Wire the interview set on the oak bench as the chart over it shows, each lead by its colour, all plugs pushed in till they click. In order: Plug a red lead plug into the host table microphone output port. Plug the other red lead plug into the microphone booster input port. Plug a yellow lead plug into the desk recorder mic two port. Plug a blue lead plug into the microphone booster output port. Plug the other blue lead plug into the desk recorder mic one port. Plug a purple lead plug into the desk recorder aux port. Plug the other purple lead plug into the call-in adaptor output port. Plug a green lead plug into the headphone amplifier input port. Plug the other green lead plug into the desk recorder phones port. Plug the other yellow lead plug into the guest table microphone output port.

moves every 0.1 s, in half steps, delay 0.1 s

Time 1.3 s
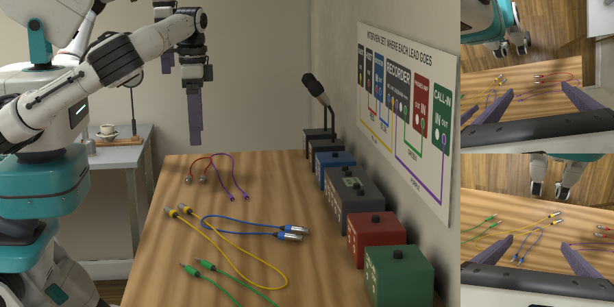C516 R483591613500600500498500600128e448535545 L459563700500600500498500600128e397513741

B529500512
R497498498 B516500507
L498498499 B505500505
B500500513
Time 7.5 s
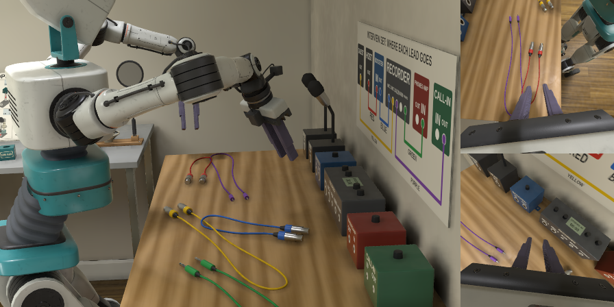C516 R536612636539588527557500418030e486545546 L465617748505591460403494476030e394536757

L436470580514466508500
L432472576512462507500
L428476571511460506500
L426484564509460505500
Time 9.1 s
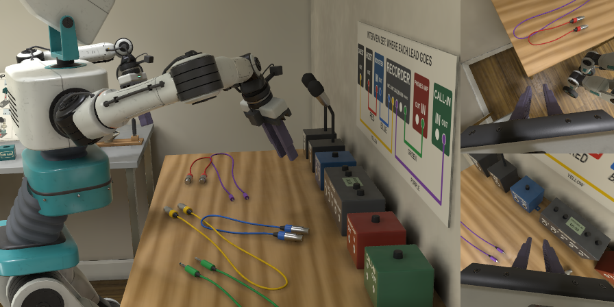C516 R536612635539588527557500418030e486545546 L429620774526595481472488405030e341562762

Re500500500 L547510463498488496500e525556510
L554502461499490494500
L562494457502492491500e538544510
L557492458503494493500e539532508
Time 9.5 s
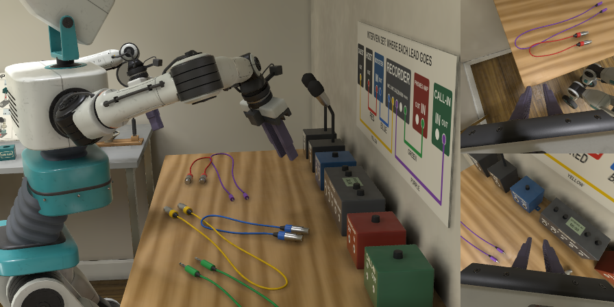C516 R536612636539588527557500418030e486545546 L440622765531593483480488403030e346575765

L554486461503494493500e542522508
L554482461503496493500e545520508
L550478463505496491500e539516506
L545478467505496491500e537510504
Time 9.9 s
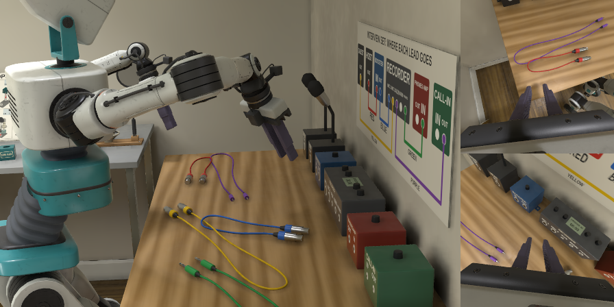C516 R536612635539588527557500418030e486545546 L452618757536592487483493402030e356581766

L539478470505498491500e536506503
L535478472505500494500e533502503
L529480477505498494500e529498502
L525484482505498494500e522500502
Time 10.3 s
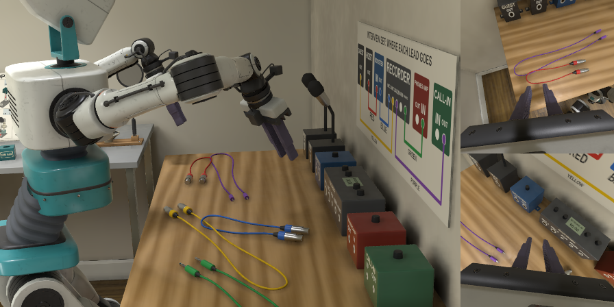C516 R536612636539588527557500418030e486545546 L461613751541591491485498401030e364583767

L518488484e517500501
L512490489501500496500
L507494495
L503498500
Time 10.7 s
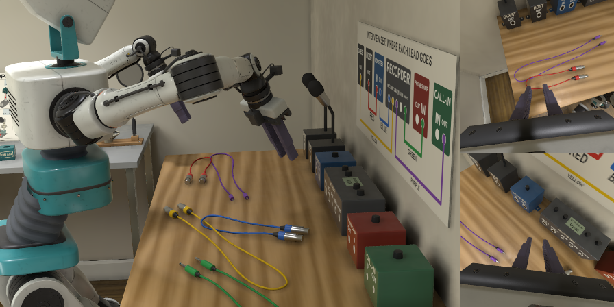C516 R536612636539588527557500418030e486545546 L464611748545589494485500401030e368583768

hold
hold
L507508485498518499500
L517520470498538496500
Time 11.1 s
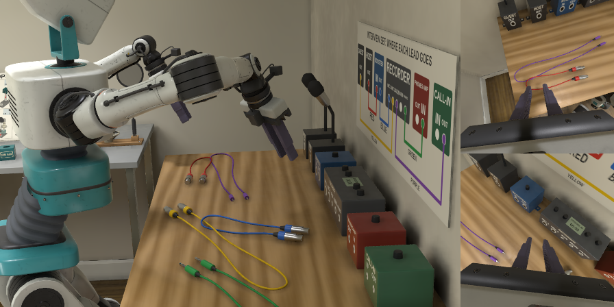C516 R536612635539588527557500418030e486545546 L465611747545589493484500401030e368583768

R500500500 L523530455499558494500
L528534446498572493500
L529540441495578493500
L527542440492578494500
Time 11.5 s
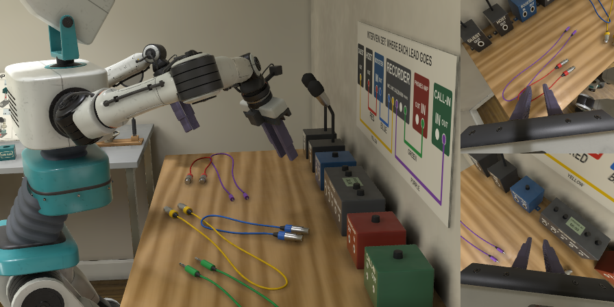C516 R536612635539588527557500418030e486545546 L470618737540587471441500419030e373587767

L525540440492580494500
L523538442494580495500
L522538443494578495500
L521536448493572497500
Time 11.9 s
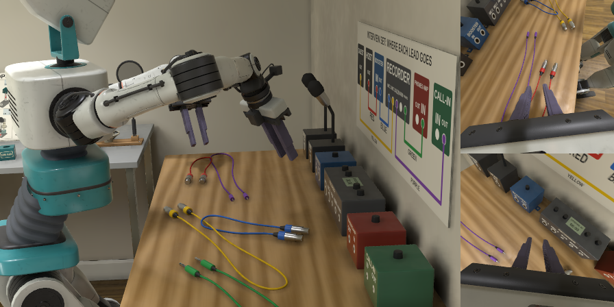C516 R536612635539588527557500418030e486545546 L476627724517583448405499467030e390594762

L514528460494558498500
L510518475497542498500
L506510487498522499500
hold
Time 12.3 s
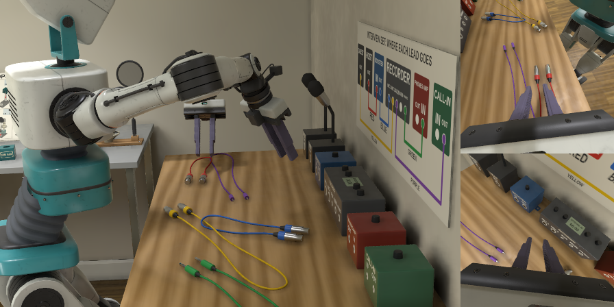C516 R536612635539588527557500418030e486545546 L479632716496581441400500507030e408596755

L502500501503500500500
hold
L500500500500500500500
hold
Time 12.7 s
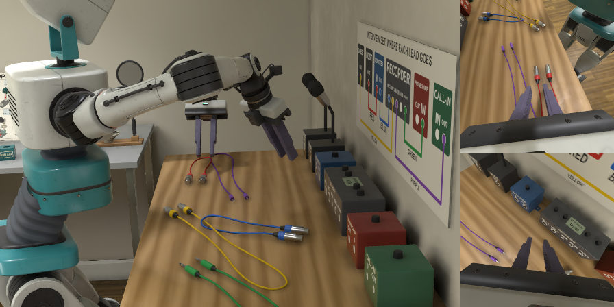C516 R536612635539588527557500418030e486545546 L479632716495581442400500508030e409596754

hold
hold
L499516476
L497532452
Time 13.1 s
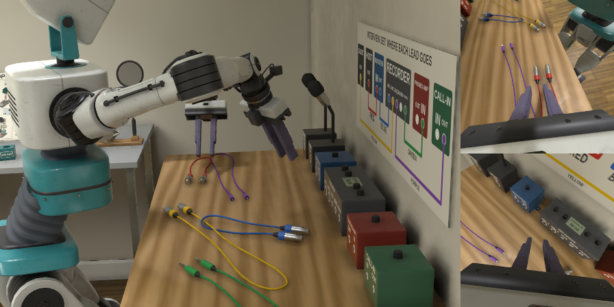C516 R536612635539588527557500418030e486545546 L479633716495581441400500508030e409596754

L497540443
L497540449
L497538462
L498534473
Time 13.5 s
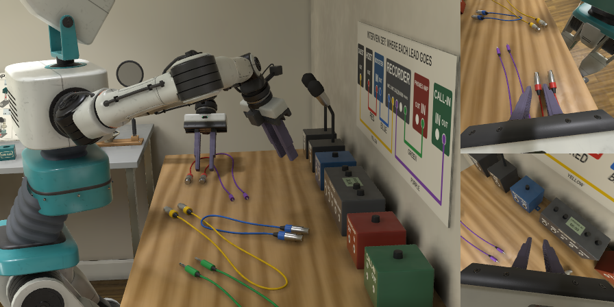C516 R536612635539588527557500418030e486545546 L478641704495581441400500508030e408601752

L500520484
hold
L500500500
hold
L500500500500500500470
hold
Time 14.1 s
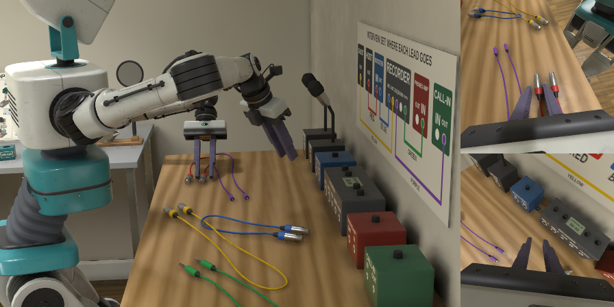C516 R536612635539588527557500418030e486545546 L478645701495581441400500508030e408604751

hold
hold
hold
hold
L502496501
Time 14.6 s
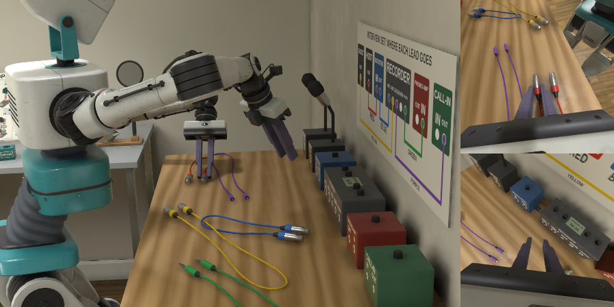C516 R536612635539588527557500418030e486545546 L478645701495581441400500508019e408604751

L506474502
L513450503500498500500
L531438507500486500500
L551440510500470500500
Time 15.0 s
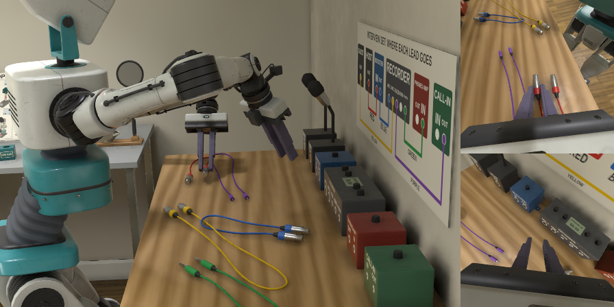C516 R536612635539588527557500418030e486545546 L480638702496581441400500506019e410601751

L574454516500450500500
L589474520500432500500
L594486524501424498500
L594488526501424498500
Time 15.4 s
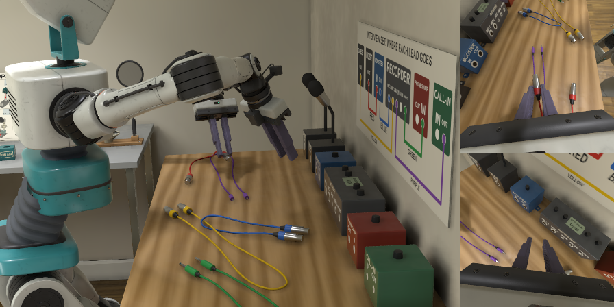C516 R536612635539588527557500418030e486545546 L497629706520581445406499465019e413597751

L594492526501424498500
L593500528501422498500
L592506530501422498500
L590508531501424498500e534504471
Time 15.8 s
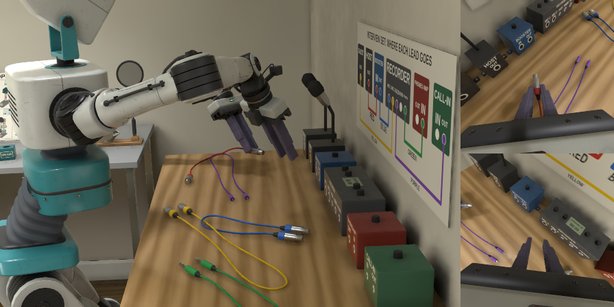C516 R536612635539588527557500418030e486545546 L517628712546582465441499419019e415596750

L587512529501426498500
L582516529501430498500
L572522525502446497500
L562532516502464497500
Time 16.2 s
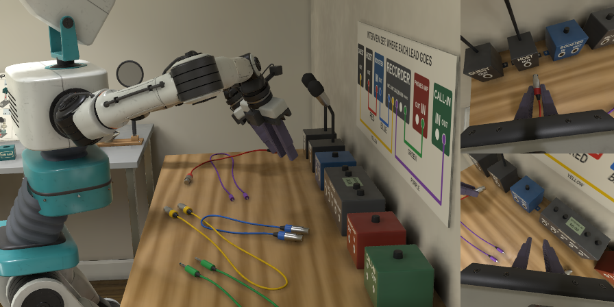C516 R536612635539588527557500418030e486546546 L536631718557582493489499401019e425595741

L551536507501482498500
L539534503
L520522501
L506510499
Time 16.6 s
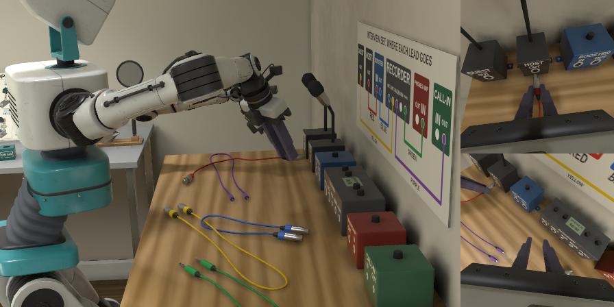C516 R536612635539588527557500418030e486546546 L546638720558581500501499400019e433594732

hold
hold
hold
hold
L510500500501500498500
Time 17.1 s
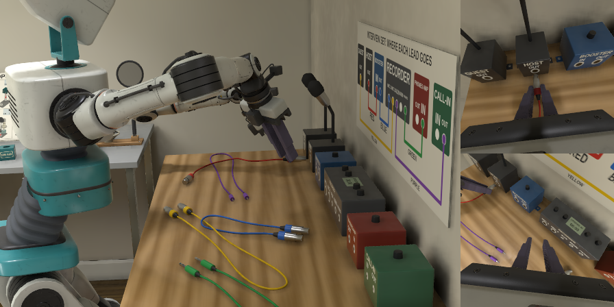C516 R536612635539588527557500418030e486546546 L546639720558581500501500400019e433594731

L520500501500500497500
L520500501500500497500
L514500501
L514498498
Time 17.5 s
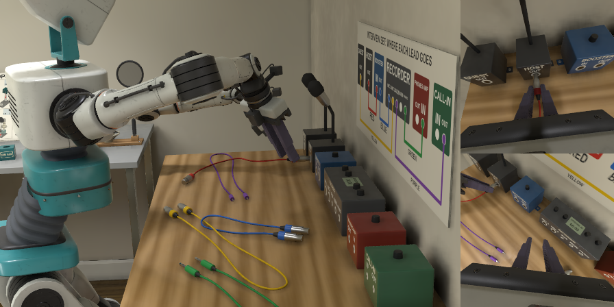C516 R536612635539588527557500418030e486546546 L549639720560580500501500400019e435593729

L516498500
L520500501
L524500502
L524500502
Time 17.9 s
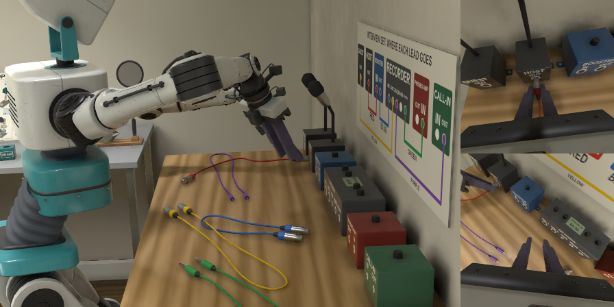C516 R536612635539588527557500418030e486546546 L552639720559581500501500400019e437591726

L527500501
L522500502
L519500502
R504504498 L513500500
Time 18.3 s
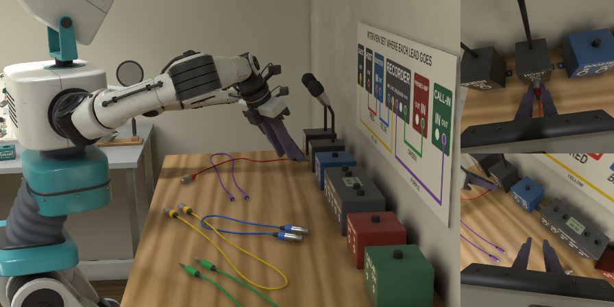C516 R535611635539588527557500418030e486546546 L553639720557582500501499400019e440589722

L506500499
R502502501 L502500501
L500498500
L500498500
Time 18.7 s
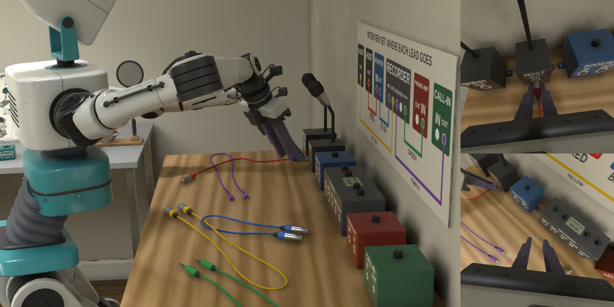C516 R536612635539588527557500418030e486546546 L553639720559581500501500400019e438590724

hold
hold
L500498500500500500511
hold
hold
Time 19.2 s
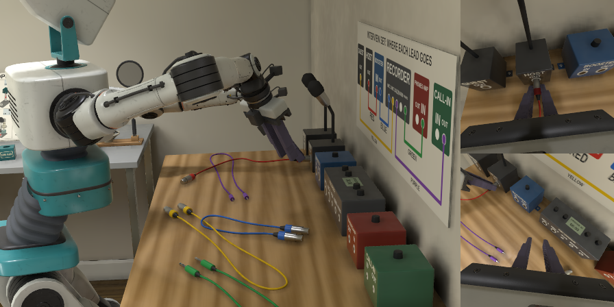C516 R536612635539588527557500418030e486546546 L553639720559581501501500400019e438590724

hold
hold
hold
L492490501
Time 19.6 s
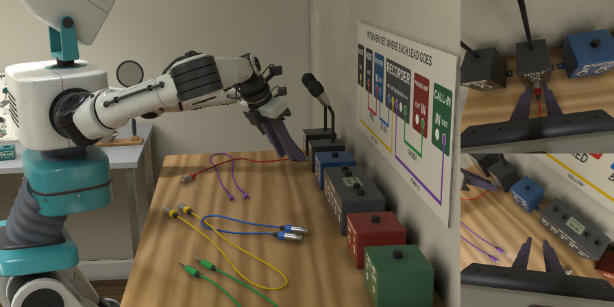C516 R536612635539588527557500418030e486546546 L553638720559581501501500400030e438590724

L474468500
L454450499501508498500
L438446497500522500500
L427456493499544502500
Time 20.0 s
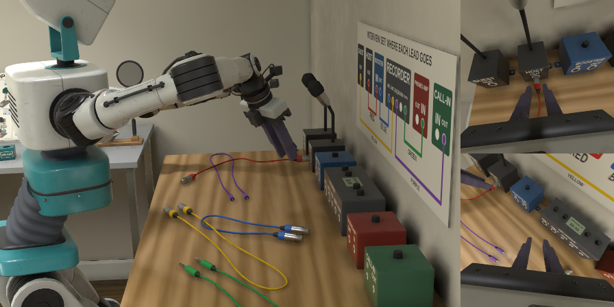C516 R536612635539588527557500418030e486546546 L546630720560580499497501400030e434591731

L418474488499566502500
L412488486499578502500
L409494486499582502500
L409496486499582502500e475504521
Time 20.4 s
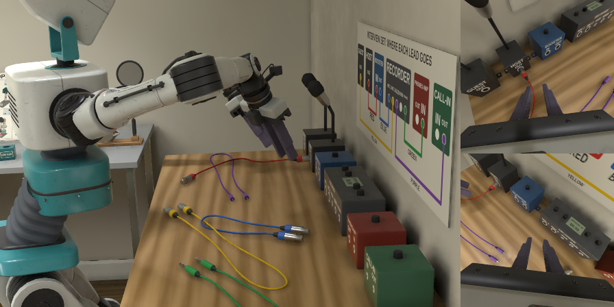C516 R536612635539588527557500418030e486546546 L528625717552580471450501413030e422593745

L408498488499582502500e487500510
L405504488499584502500e496494505
R500500500 L404508492499584502500e506490499
L403514494499582502500
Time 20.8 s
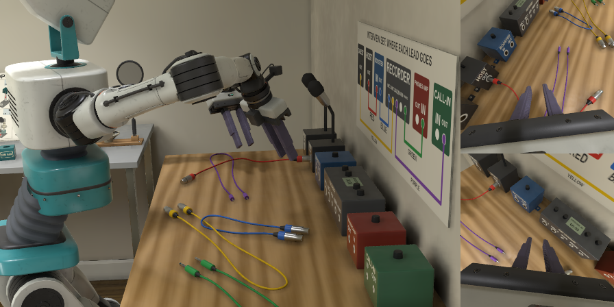C516 R536612635539588527557500418030e486545546 L507625715526581447409501458030e418593749

L403518494500582503500
L403520497502582501500e513478500
L406520499500582500500e507464508
L418520503499570502500e504462508
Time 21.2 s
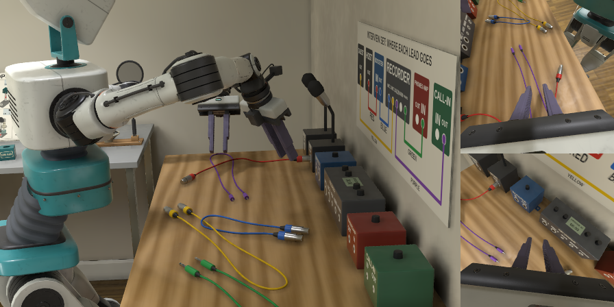C516 R536612635539588527557500418030e486545546 L486629714491581443401501517030e419590749

L438516504500552503500e505464507
L460510502500534503500e502472504
L482504501499516502500e502486501
Le503494500
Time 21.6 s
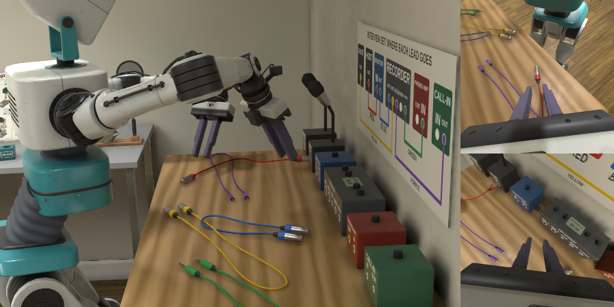C516 R536612635539588527557500418030e486546546 L475632714471581449413500549030e419583750

L500500500500500500500
Le500488503
hold
hold
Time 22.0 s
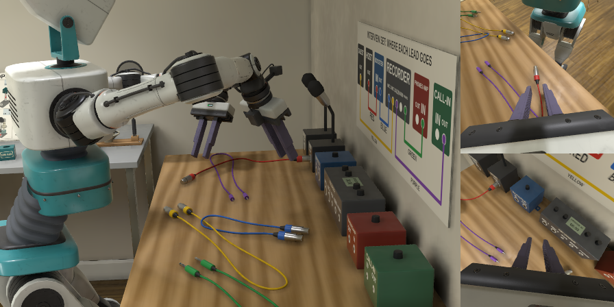C516 R536612635539588527557500418030e486546546 L474632714470581449413500550030e419581751

L502500501
hold
L494508488
L483522466
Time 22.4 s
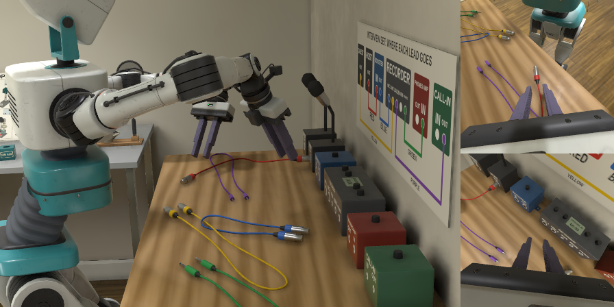C516 R536612635539588527557500418030e486546546 L475632714471581449413500550030e419581751

L475534454
L475540454
L479540463
L482538471
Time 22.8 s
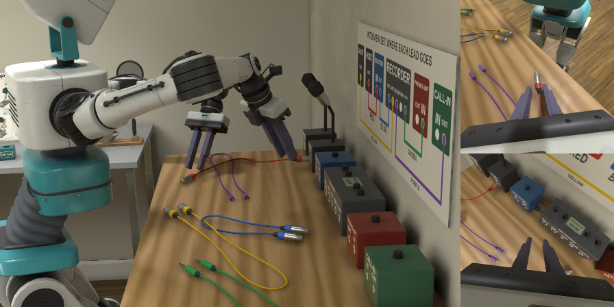C516 R536612635539588527557500418030e486546546 L470640705471581449413500550030e416585753

L489528481
L496512492
hold
hold
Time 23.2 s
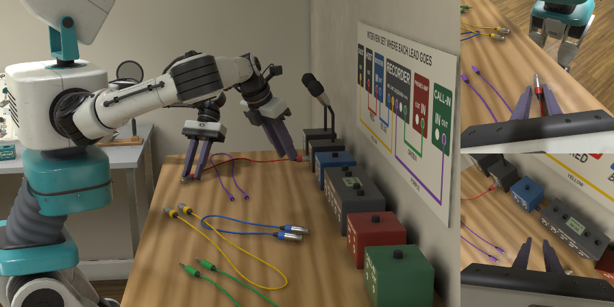C516 R536612635539588527557500418030e486546546 L468645702471581449413500550030e414589753

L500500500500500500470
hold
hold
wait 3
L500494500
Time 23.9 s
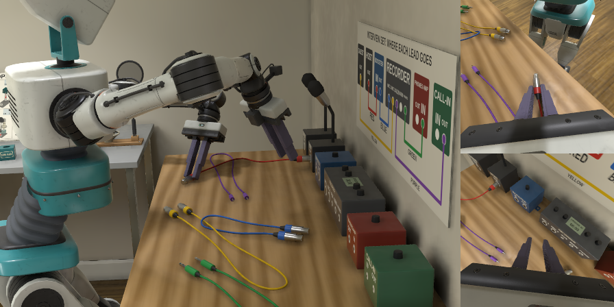C516 R536612635539588527557500418030e486546546 L468645702471581449413500550019e414589753

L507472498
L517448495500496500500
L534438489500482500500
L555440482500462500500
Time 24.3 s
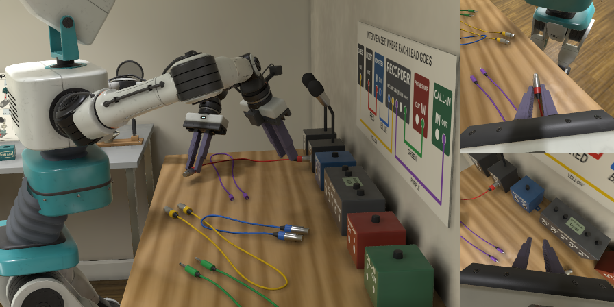C516 R536612635539588527557500418030e486546546 L470637701472581448412500547019e416586753

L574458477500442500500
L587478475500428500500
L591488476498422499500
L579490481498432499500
